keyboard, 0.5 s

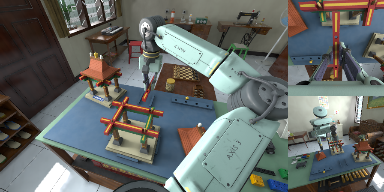R 28 342 457, 0 100 0, -95 0 32, 15. Base. Camera 567, 0 66 75, 100 0 0

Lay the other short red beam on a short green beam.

> d8 r19 s109 q2 x15
